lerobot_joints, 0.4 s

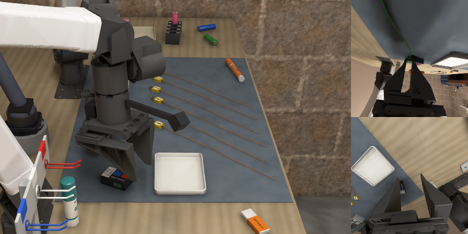R joints 35 -20 126 73 96 -119, 259 -225 104, 6 -7 -100, -43 -90 4, 53. L joints 66 4 123 17 73 -22, 183 -58 48, -4 -63 -78, 100 -6 0, 15. Camera 285 -967 656, 4 85 -52, 100 -3 3
{"right_j1.pos": 35.5, "right_j2.pos": -19.9, "right_j3.pos": 125.9, "right_j4.pos": 73.5, "right_j5.pos": 95.5, "right_j6.pos": -119.1, "right_grip.pos": 71, "left_j1.pos": 65.7, "left_j2.pos": 3.9, "left_j3.pos": 123.4, "left_j4.pos": 17.1, "left_j5.pos": 72.8, "left_j6.pos": -22.3, "left_grip.pos": 20}

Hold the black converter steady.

{"right_j1.pos": 53.7, "right_j2.pos": -19.8, "right_j3.pos": 130.8, "right_j4.pos": 68.5, "right_j5.pos": 102.1, "right_j6.pos": -100.6, "right_grip.pos": 71, "left_j1.pos": 53.1, "left_j2.pos": 6.6, "left_j3.pos": 117.4, "left_j4.pos": 25.9, "left_j5.pos": 63.2, "left_j6.pos": -38.3, "left_grip.pos": 6}
